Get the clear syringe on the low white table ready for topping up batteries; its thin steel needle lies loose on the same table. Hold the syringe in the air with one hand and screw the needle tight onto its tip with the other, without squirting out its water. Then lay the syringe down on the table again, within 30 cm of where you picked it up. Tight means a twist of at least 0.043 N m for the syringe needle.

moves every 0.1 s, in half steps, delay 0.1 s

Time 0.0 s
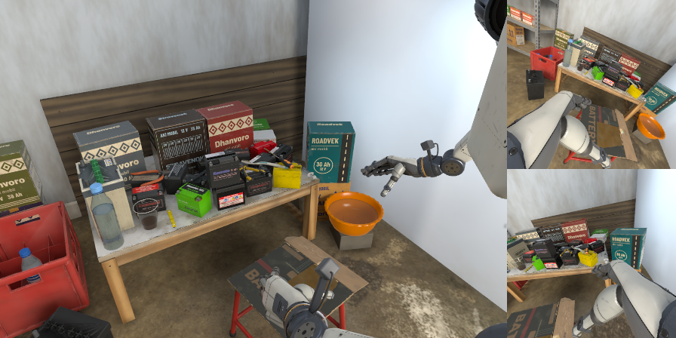C531 R590647472425565490478489597096t515488623i521606624m504606625r487607622l472604602e648560432 L520639366546556569585495447096t515512623i521394624m504394625r487393622l472396602e550569281

hold
Rm500498500
Ri498500500m500481499r500489501l500498501
Ri496500500m500456485r500458494l502476507
Ri495500500m502445462r502437467l506446496
Rm502459456r503449447l507439468
Ri498500500m502482469r502476456l505461455
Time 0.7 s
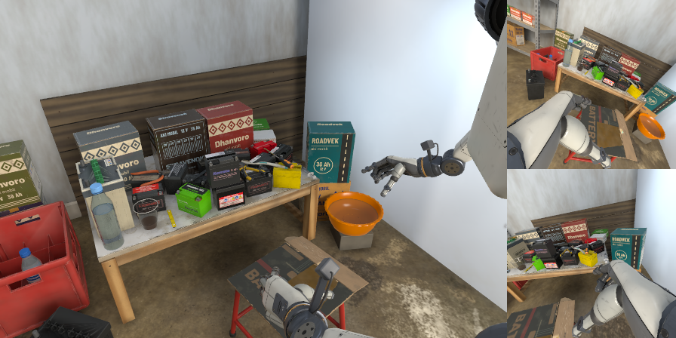C531 R590647472425565490479489597076t515488623i517605624m505553600r488550603l476563606e648560432 L520639366546556569585495447096t515512623i521394624m504394625r487393622l472396602e550569281

Rl501489465
Rm500499494r500500496l500501484
Rm500500495r500500498l500501494
Rr500501496l501500497
Li501500500r500511501l500502501
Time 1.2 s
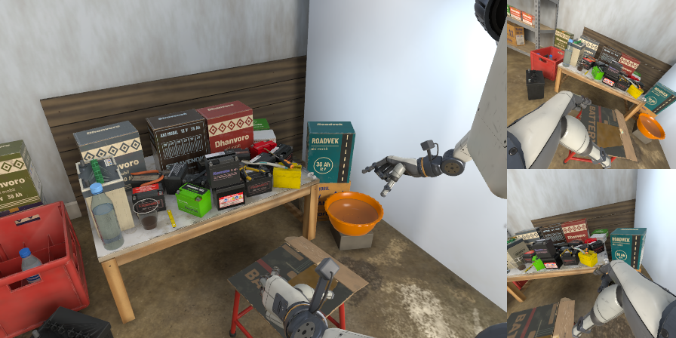C531 R590647472425565491479489597072t515488623i516605624m506544575r490539569l478539561e648560432 L520639366546556569585495447096t515512623i521394624m504394625r487393622l472396602e550569281

Rr500500498 Li502500500m501500500r500542494l502524507
Rr500500499 Li502500500m502500500r502563467l506554496
Lr503551448l507561468
Ll505539455
Ll501511465
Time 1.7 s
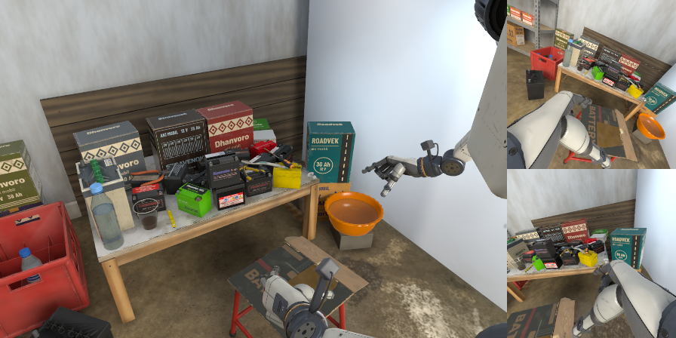C531 R590647472425565490479489597072t515488623i516605624m506544574r490540566l479539560e648560432 L520639366546556569585495447096t515512623i523394624m506394625r490459581l478459587e550569281

Ll500499484
Rt500501500i500499500 Lt500499500i501501500m500501500r500500495l500499494
R497488511497500499500t500512501i500489501 L496492501504496499500t500488501i501515501m500512500l501500497
R492466528495500497500t500512501i500488501 L493478504508490499500i500515501
R488444546492500496500t500515501i500485501 L490464508513484500500t500486501i500513500m500512500
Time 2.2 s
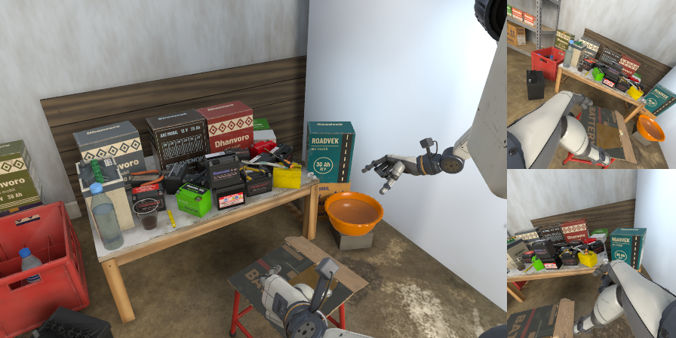C531 R589645474425566490479491597061t515495624i516598625m506544574r490540566l479539560e649559433 L519637366545555571586496449088t515505624i524404626m506401625r490460567l479461560e550569281

R484430560491500497500t500513500i500486500 L487456511517480501500t500488500i500512500m500512500
R479422566490502495500t500513500i500487500 L485450511519478500500t500487500i500512500m500512500
R478416568492506494500t500513500i500488500 L483444512520478498500t500487500i500512500m500512500
R477418564496508493500t500512500i500488500 L481444513522478495500t500489500i500505500m500512500
R476420562498512492500t500510500i500490500e515466501 L482444514522478495500t500497500i500504500m500505500
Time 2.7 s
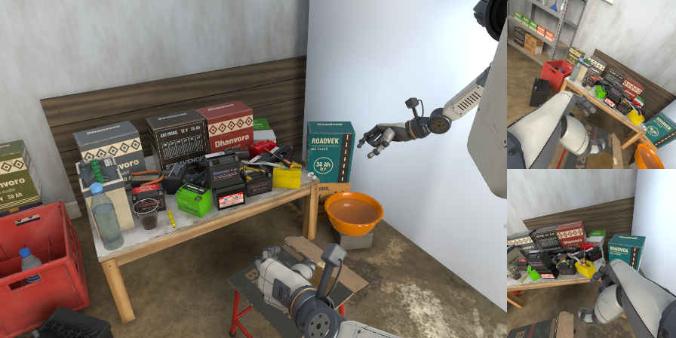C531 R585625490428568487481499598031t515515624i516578625m506544574r490540566l479539560e652543444 L515624370530542586594502466050t515486624i524423625m506419625r490460566l479461560e558570277

R477418564500516494500t500508500i500496500e522496476 L482442516521478493500t500498500m501505500
R481418565502522493500t500502500i499497500e520528460 L482440516520478491500t500501500i500501500m500501500
R482418567504526494500t500502500e507560451 L480438517520478489500t500492499i500504500m500505499r500499498l500500498
R481420563504530494500t500506499i500492499m500500499r500501499l500500499e487576460 L478438518520480489500t500499500i500501500m500501500r500499500l500500499
R482422561503534497500t500501500i500498500m500500501r500501500e470572478 L477434518521482487500t500492499i500505499m500504499r500500499l500500499
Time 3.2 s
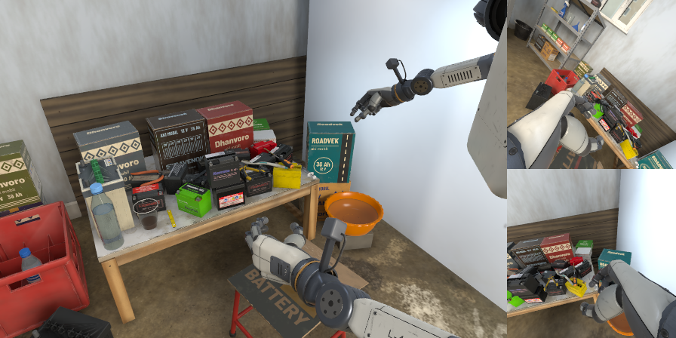C531 R579603508432573500500499600019t515523624i515570625m506544574r490540566l479539560e656544438 L509607375513523596599499486038t515480624i524426625m506427625r490460565l479461559e565573277

R484426560503536497500t500509498i501491498m500500499r500500499l500500498 L477434518520482485500t500501500i500499500m500499500r500500501l500500501
R485430556504536499500t500498500i500503500m500500501r500500501l500500501 L477430520520484485500
R483432552504538501500l500500501 L478426522522486482500
R484438547503538503500 L473424521523490482500
R485444545504536505500 L473424521523492482500
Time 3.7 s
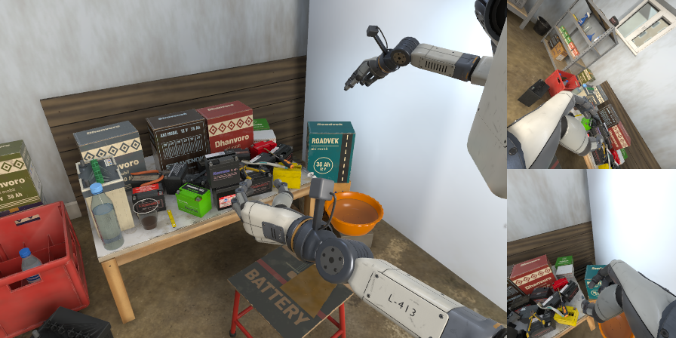C531 R575584524437573525533496594015t515525624i516568625m506543574r490540566l478539560e646558438 L502587380501503600599485500038t515480624i524426625m506426625r490460566l479461560e567575280

R485446543504538505500 L471422522523496482500
R486450540502538506500e450496541 L471422522523498480500
R487450538502536508500e453488543 L471424522523502482500
R487452536501534510500e452484541 L471424522522506484500
R487452536501536510500 L470422523522508484500
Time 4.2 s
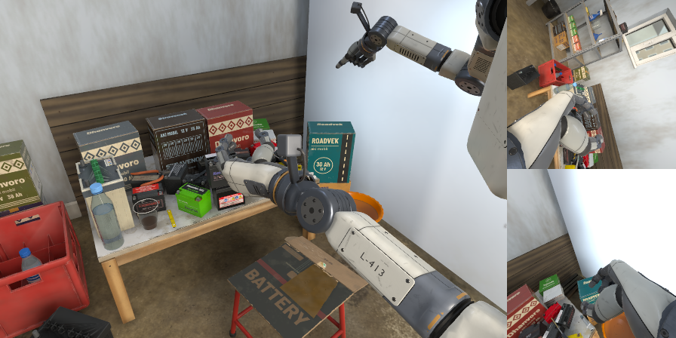C531 R572569536444569547563498578017t515524624i516569625m506544575r490540567l478539560e632559448 L494565386497481598595468496039t515480624i524426625m506426625r490460566l479461560e558575284

R487456536501536510500 L469422521525510486500
R490462528501530508500 L475434519522510489500
R492470521500524506500 L479448513516508492500
R496482514499514504500 L488470508509506495500
L495488504
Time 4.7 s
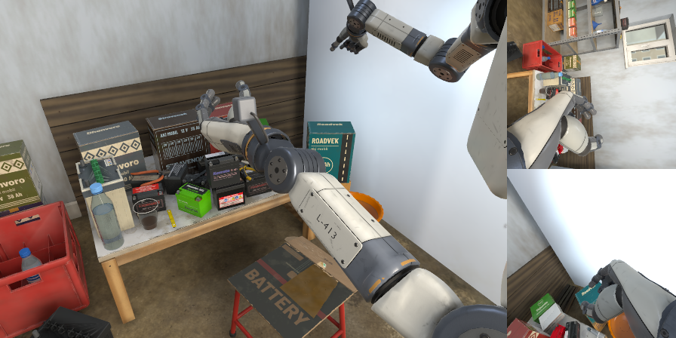C531 R570559544454564561582504557017t515524624i516569625m506544575r490540567l478539560e619553458 L487547391502463593590460482039t515480624i524426625m506426625r490460566l479461560e544569287

L498498501
hold
R498500501
R498502501 L500502500
R500510500e503508501 L500510500e497508499
R500522500e504520501 L500522500e497520499
R500532500e503532501 L500532500e497532499
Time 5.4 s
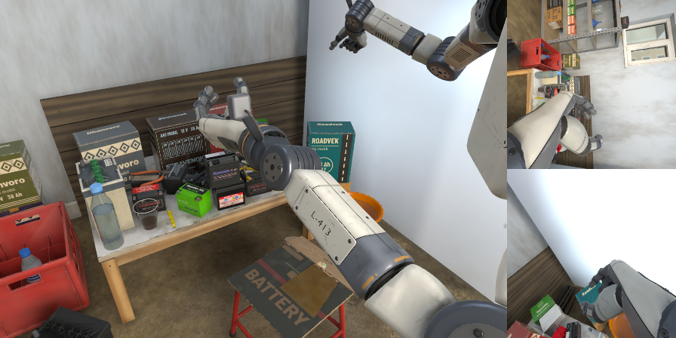C531 R569559545454564561582504557017t515524624i516569625m506544575r490540567l478539560e618553459 L487547391503463593590460481039t515480624i524426625m506426625r490460566l479461560e543568287

R500540500e500540500 L500538500e500540500
R500548500e499546498 L500548500e503544501
R500552500e501548496 L500554500e504544501
R500550500e501544497 L500550500e503544501
R500542500e500542500 L500542500e500542500
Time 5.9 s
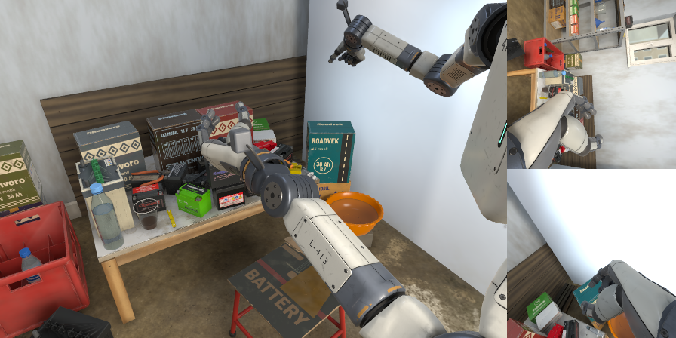C531 R569571545454564561582504557017t515524624i516569625m506544575r490540567l478539560e618564459 L486559391503463593590460481039t515480624i524426625m506426625r490460566l479461560e543579287

R500540500e500542500 L500540500e500542500
R500542500e500542500 L500542500e500542500
R500542500e500542500 L500542500e500542500
R500540500e500540500 L500540500e500542500
R500542500e500542500 L500542500e500542500
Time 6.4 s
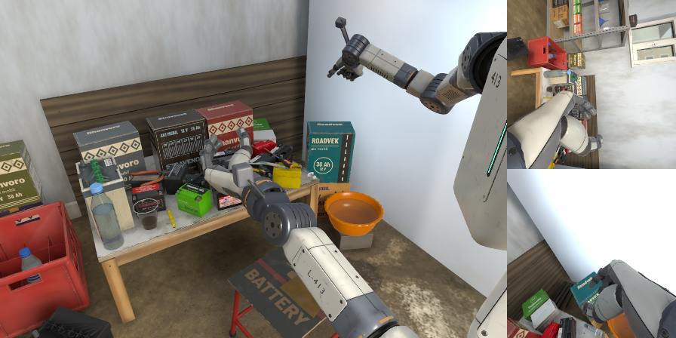C531 R569583545454564561582504557017t515524624i516569625m506544575r490540567l478539560e618575458 L486571391503463593590460481039t515480624i524426625m506426625r490460566l479461560e543590287

R500538500e500540500 L501538502e500540500
R500540500e500542500 L500542500e500540500
R500540500e500540500 L500540500e500540500
R500540500e500540500 L500540500e499540498
R500540500e500540500 L500538500e500540500
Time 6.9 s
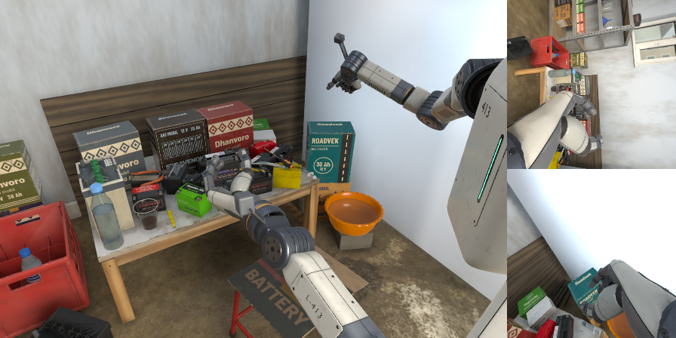C531 R569594545454564561582504557017t515524624i516569625m506544575r490540567l478539560e618586458 L486582391503463593590460481039t515480624i524426625m506426625r490460566l479461560e543601287

R500538500e500538500 L500538500e500540500
R500540500e500540500 L500540500e500540500
R500540500e500540500 L500540500e500540500
R500538500e500540500 L500538500e500540500
R500538500e500540500 L500538500e500540500
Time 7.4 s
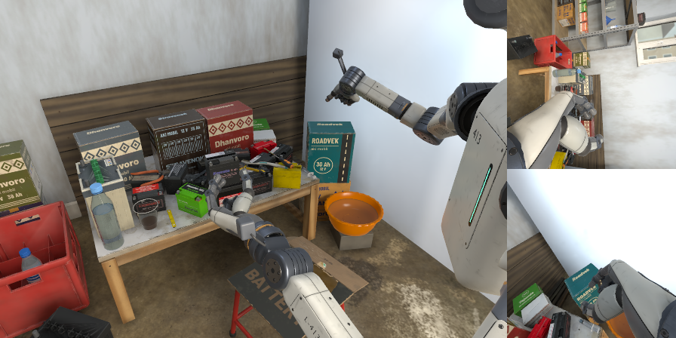C531 R569605545454564561582504557017t515524624i516569625m506544575r490540567l478539560e618597458 L487592391503463593590460481039t515480624i524426625m506426625r490460566l479461560e543612287

R500536500e501538502 L500536500e497540499
R500528500e499534504 L500528500e495536497
R500516500e499522503 L500518500e497524499
R500506500e500508500 Le500508500
hold
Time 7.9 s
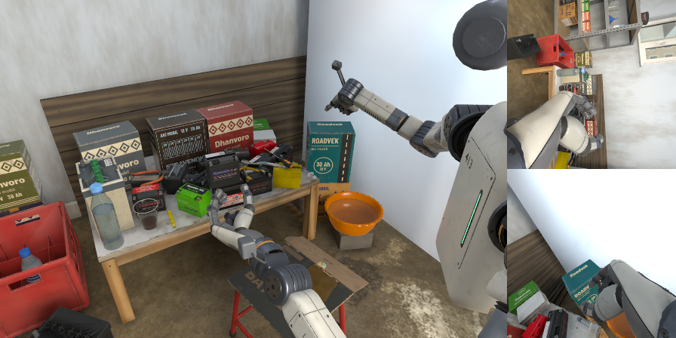C531 R569613545454564561582504557017t515524624i516569625m506544575r490540567l478539560e618606459 L487601391503463593590460481039t515480624i524426625m506426625r490460566l479461560e542622287

hold
hold
hold
R500502500 L500502500
R500508500e500508500 L500506500e500508500
R500516500e500516500 L500516500e500516500
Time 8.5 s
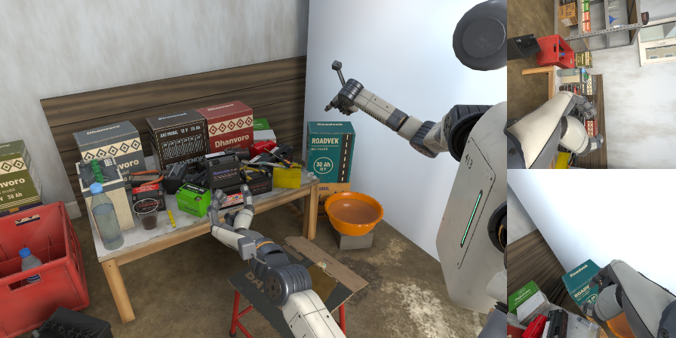C531 R569613545454564561582504557017t515524624i516569625m506544575r490540567l478539560e618606459 L486601391503463593590460481039t515480624i524426625m506426625r490460566l479461560e542621287

R500526500e500526500 L500526500e500526500
R500536500e500536500 L500536500e500534500
R500546500e499542498 L500546500e502542499
R500552500e501544497 L500552500e504544501
R500546500e501542497 L500546500e503542501
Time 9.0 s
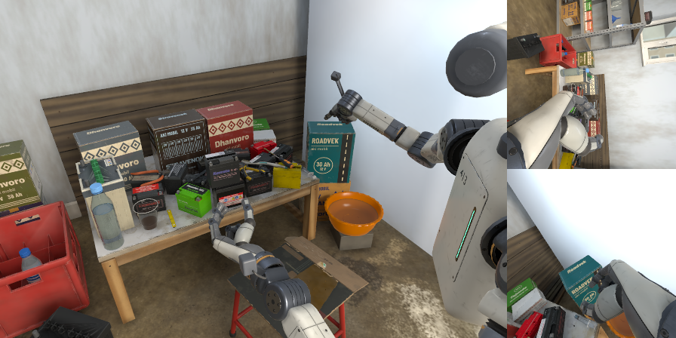C531 R569622545454564561582504557017t515524624i516569625m506544575r490540567l478539560e618614459 L486610391503463593590460481039t515480624i524426625m506426625r490460566l479461560e543629287

R500540500e500540500 L500540500e500540500
R500538500e500542500 L500540500e500540500
R500540500e500540500 L500542500e500540500
R500538500e500540500 L500540500e500540500
R500540500e500540500 L502540499e500540500
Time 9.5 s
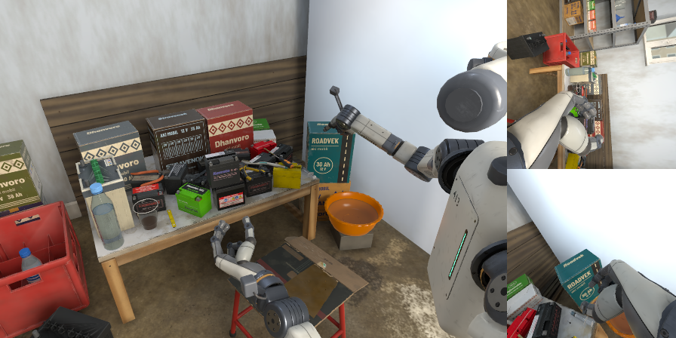C531 R569634545454564561582504557017t515524624i516569625m506544575r490540567l478539560e619625458 L486622391503463593590460481039t515480624i524426625m506426625r490460566l479461560e543640287

R500538500e500540500 L500538500e500540500
R500538500e500540500 L500538500e498540501
R500540500e500540500 L500540500e498542501
R500542500e500540500 L500542500e500542500
R500546500e500542500 L500544500e500542500
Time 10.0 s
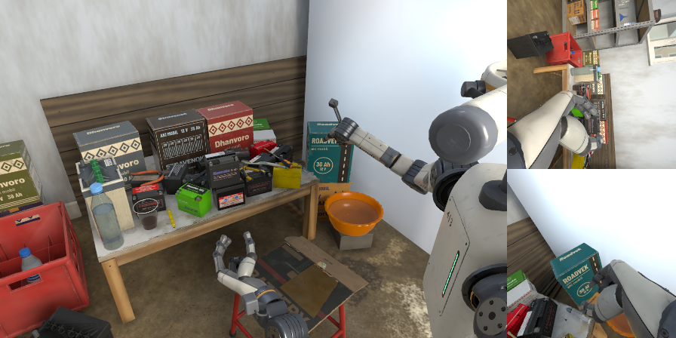C531 R569645545454564561582504557017t515524624i516569625m506544575r490540567l478539560e618636459 L487633391503463593590460481039t515480624i524426625m506426625r490460566l479461560e543651287

R500542500e500542500 L500540500e500540500
R500542500e500542500 L500542500e500542500
R500540500e500542500 L500540500e500542500
R500540500e500540500 L500540500e500542500
R500542500e500542500 L500542500e500542500
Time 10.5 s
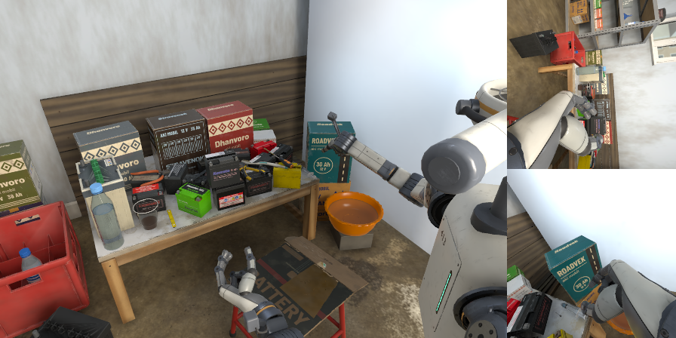C531 R569656545454564561582504557017t515524624i516569625m506544575r490540567l478539560e619648458 L487644391503463593590460481039t515480624i524426625m506426625r490460566l479461560e543663287

R500540500e500542500 L500542500e500542500
R500540500e500540500 L500540500e500540500
R500536500e501538502 L500536500e497538499
R500526500e499534504 L500526500e496536499
R500516500e499524503 L500518500e496524499
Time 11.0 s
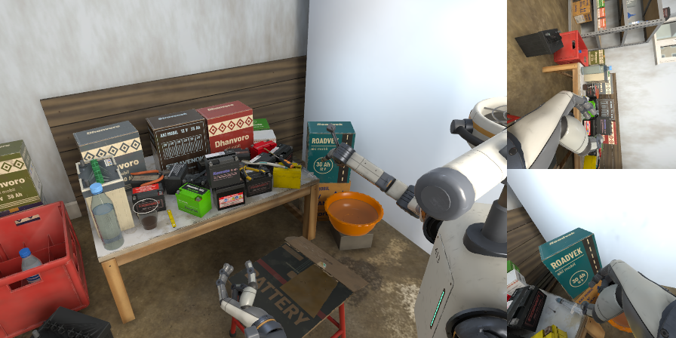C531 R569667545454564561582504557017t515524624i516569625m506544575r490540567l478539560e619659459 L487655391503463593590460481039t515480624i524426625m506426625r490460566l479461560e543674287

Re500508500 L500506500e498508501
R500502500
hold
hold
hold
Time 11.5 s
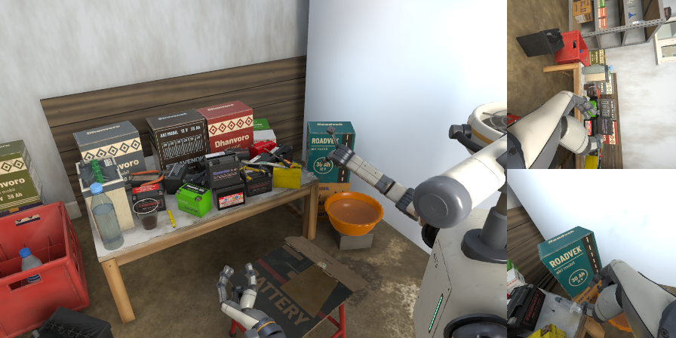C531 R569668545454564561582504557017t515524624i516569625m506544575r490540567l478539560e618661459 L487656391503463593590460481039t515480624i524426625m506426625r490460566l479461560e542677287

R493512511500498500500
R486526521498496501500
R480536530497494499500
R478542535497494499500
R476544537497494499500
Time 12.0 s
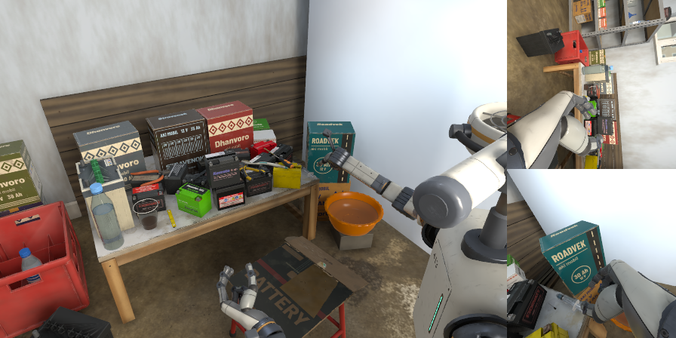C531 R566674550453565559580505559017t515524624i516569625m506544575r490540567l478539560e616661460 L487656391503463593590460481039t515480624i524426625m506426625r490460566l479461560e542677287

R476544537497492499500
R478544537497492499500
R478544537496494499500
R480536530498496501500
R486526521500496500500 L500500500
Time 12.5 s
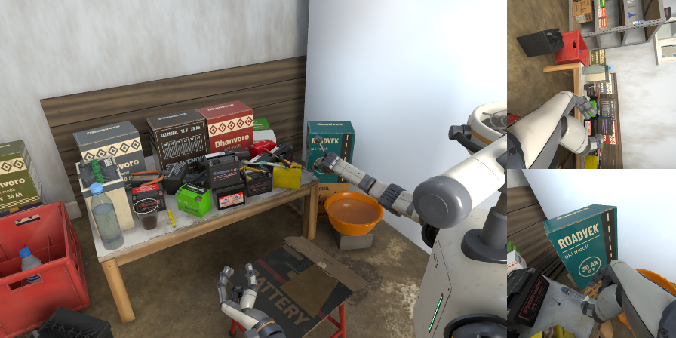C531 R560686560450568554576506564017t515524624i516569625m506544575r490540567l478539560e605659462 L487656391503463593590460481039t515480624i524426625m506426625r490460566l479461560e542677287

R493516511
hold
hold
hold
R496506506
R490512509
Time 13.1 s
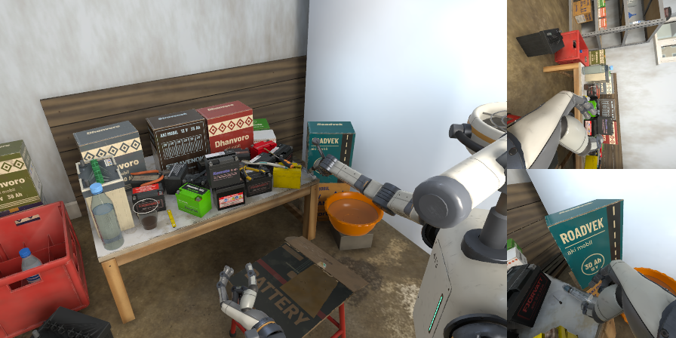C531 R558688561449568553576506565017t515524624i516569625m506544575r490540567l478539560e601658462 L487656391503463593590460481039t515480624i524426625m506426625r490460566l479461560e542677287

R487516513497500499500
R488516514
R489514512
R490512509
hold
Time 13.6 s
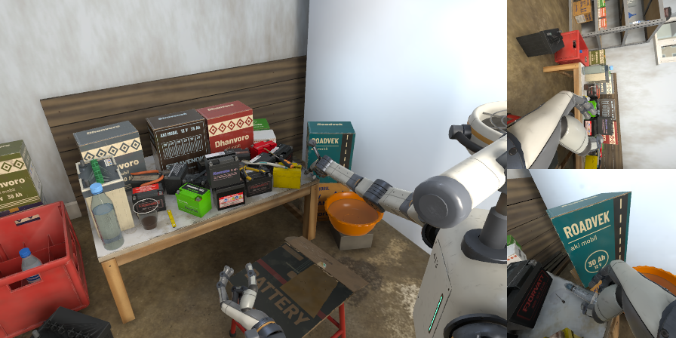C531 R555692565449568552575506565017t515524624i516569625m506544575r490540567l478539560e592655463 L487656391503463593590460481039t515480624i524426625m506426625r490460566l479461560e542677287

R498502501
hold
hold
hold
R500502500
